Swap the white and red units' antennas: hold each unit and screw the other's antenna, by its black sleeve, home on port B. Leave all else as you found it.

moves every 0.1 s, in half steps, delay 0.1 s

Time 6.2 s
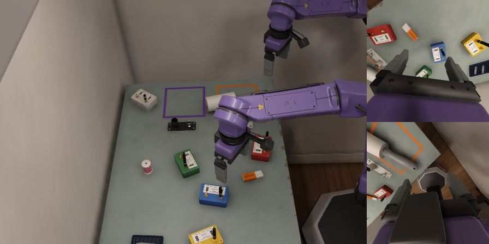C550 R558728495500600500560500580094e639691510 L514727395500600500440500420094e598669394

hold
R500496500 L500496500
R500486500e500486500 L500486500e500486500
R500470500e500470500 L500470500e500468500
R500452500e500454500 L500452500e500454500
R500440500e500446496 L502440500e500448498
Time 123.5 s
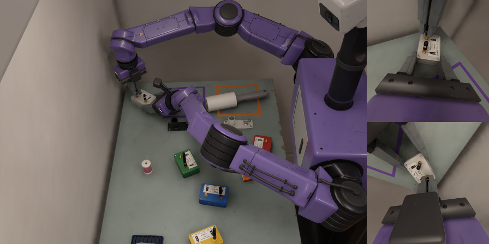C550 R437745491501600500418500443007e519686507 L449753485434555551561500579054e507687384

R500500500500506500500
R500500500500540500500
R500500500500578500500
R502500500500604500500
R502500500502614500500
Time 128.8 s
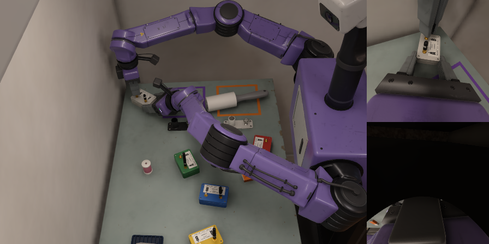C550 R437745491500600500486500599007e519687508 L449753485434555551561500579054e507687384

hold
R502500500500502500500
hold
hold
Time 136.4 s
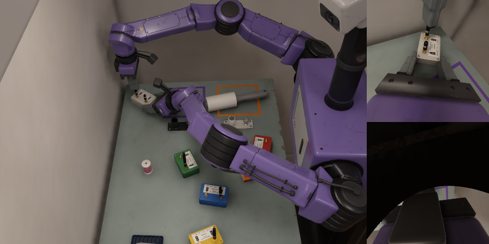C550 R437739491500600500506500600000e519685507 L449753485434555551561500579054e507687384

hold
hold
hold
R504492498500498500500
R507486493500496500500e506484499
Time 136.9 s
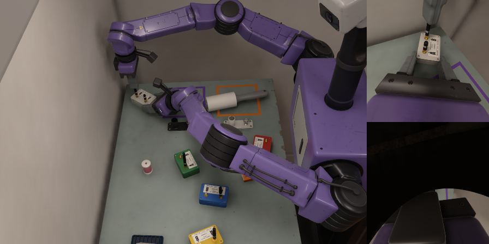C550 R437738491500600500506500600000e519684507 L449753485434555551561500579054e507687384

R519484486500492500500
R528490477500488500500
R535498474500486500500
R535504472500486500500
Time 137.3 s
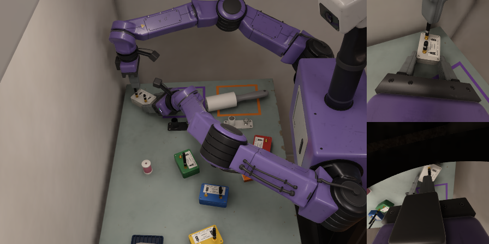C550 R440736489500600500502500600000e521681508 L449753485434555551561500579054e507687384

R530512479500488500500
R520518484
R511520491
R504518496
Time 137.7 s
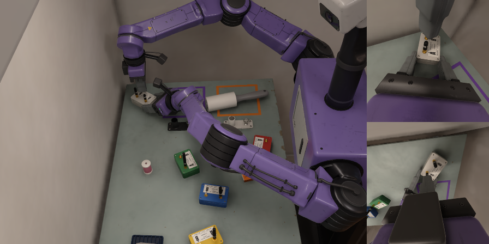C550 R445737485500600500494500600000e524680513 L449753485434555551561500579054e507687384

R502512500
R500506500
hold
hold
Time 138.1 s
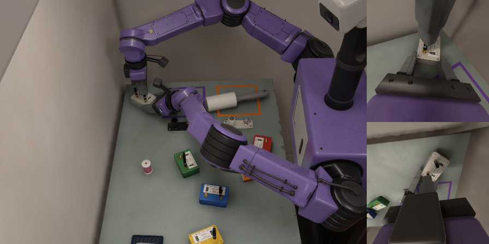C550 R445740484500600500494500600000e524681513 L449753485434555551561500579054e507687384

hold
R500504500
R500508500500498500500
R502512500
R502512500
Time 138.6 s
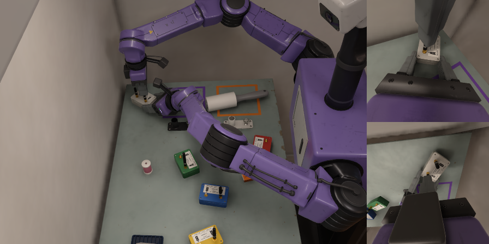C550 R445741484500600500494500600000e524681513 L449753485434555551561500579054e507687384

R500510498
R500508498
hold
hold
R500508500
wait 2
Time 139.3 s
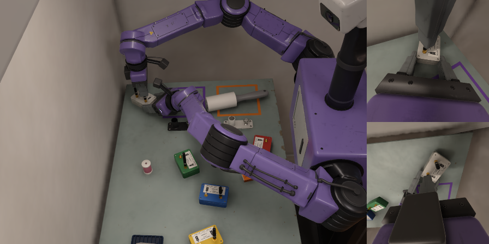C550 R445742484500600500493500600000e524682513 L449753485434554551561500579054e507687384

R500512500
R500518500
R500520500
R500524500500498498500
R500524500500480498500
R500524500500460498500
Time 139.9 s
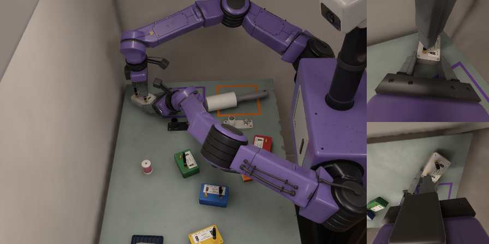C550 R445742484500600500492500600000e524682514 L449753485434554551561500579054e507687384

R500524500500444498500
R500524500500434498500
R500524500500430498500
R500524500500434498500
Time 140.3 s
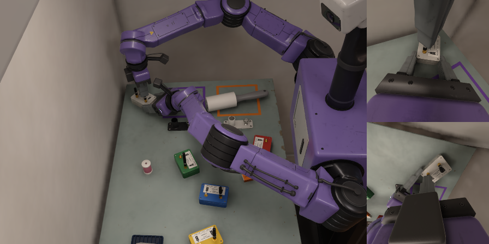C550 R445742484500600500461500592000e524682514 L449753485434554551561500579054e507688384

R500518500502454498500
R500510500502474498500
R500500500
R500492500500502498500
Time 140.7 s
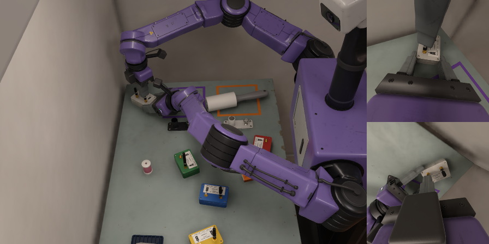C550 R446742484500600500439500579000e524682513 L449753485434554551561500579054e507687384

R500490500500534500500
R500492500500566500500
R500496500500588500500
R500498500500592500520
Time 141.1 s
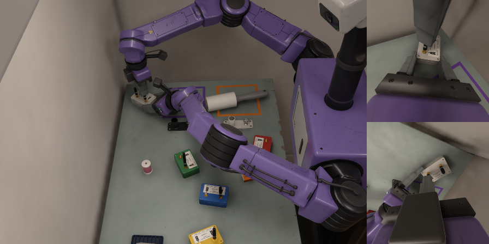C550 R445740484501600500458500591000e524681513 L449753485434555551561500579054e507687384

R500500500500566500500
hold
hold
hold
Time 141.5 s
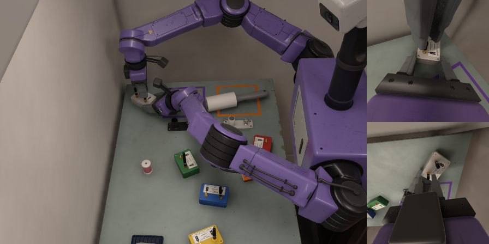C550 R445740484501600500493500600020e524681513 L449753485434555551561500579054e507687384

R500508500
R500518500
R500522500
R500522500
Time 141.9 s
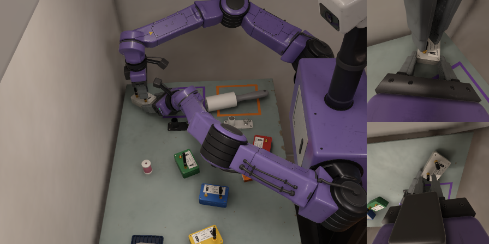C550 R445742484501600500493500600020e524682513 L449753485434555551561500579054e507687384

R502516500
R502512500
R500508498
R500506498
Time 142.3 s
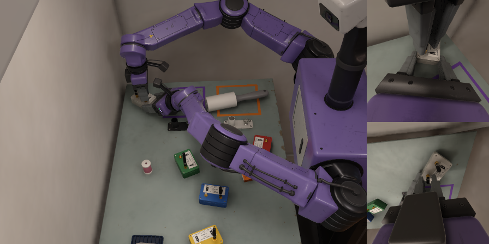C550 R446745484501600500493500600020e523683514 L449753485434555551561500579054e507687384

hold
hold
hold
R500498500500500500496
hold
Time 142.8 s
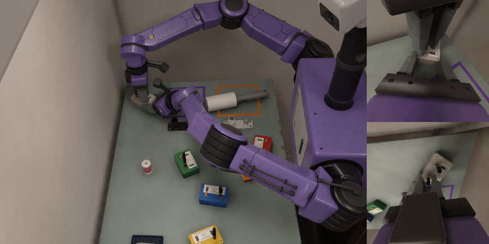C550 R445746484501600500493500600020e523684514 L449753485434555551561500579054e507687384

hold
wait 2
R502490500
R502478500
R502470500500502500500
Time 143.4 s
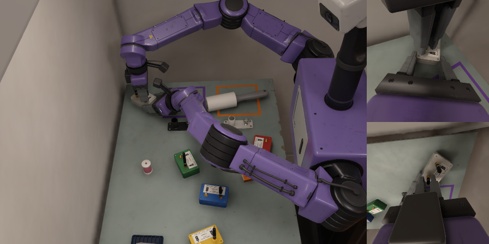C550 R445745484501600500493500600016e523684514 L449753485434555551561500579054e507687384

R500470500
R500480500
R500488500
hold
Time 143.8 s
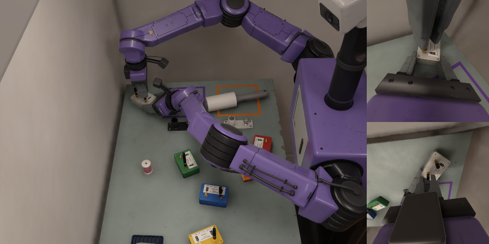C550 R446740484501600500494500600016e524682513 L449753485434555551561500579054e507687384

hold
R500500500500500500484
hold
hold
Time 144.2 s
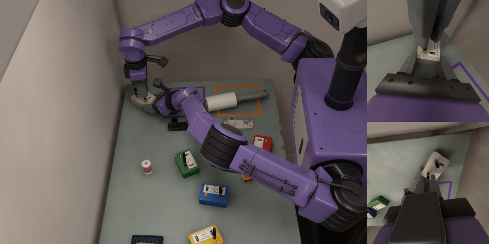C550 R446740484501600500494500600002e524681513 L449753485434555551561500579054e507687384

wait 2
R500504500
R500508500
R500510500
R500510500
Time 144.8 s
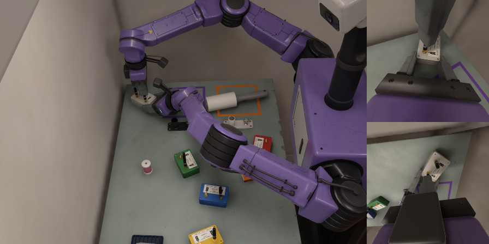C550 R445741484501600500494500600000e524682513 L449753485434555551561500579054e507687384

R500508498
R502508498
hold
hold
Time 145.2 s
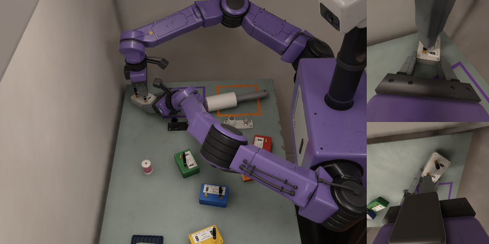C550 R445742484500600500494500600000e524682513 L449753485434554551561500579054e507687384

R500508500
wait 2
R500514500
R500522500
R500526500
R500530500500496500500
R500532500500482498500
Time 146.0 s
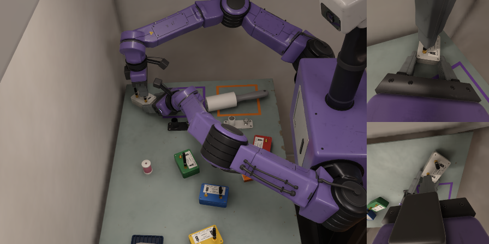C550 R445742484500600500494500600000e524682514 L449753485434554551561500579054e507687384

R500532500500466498500
R500532500502450498500
R500532500502438498500
R500532500502428498500
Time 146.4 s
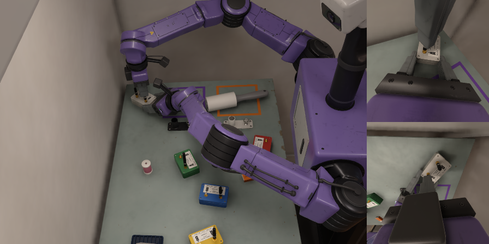C550 R445742484499600500478500598000e524682514 L449753485434554551561500579054e507688384

R500532502500426496500
R500532502500446496500
hold
hold
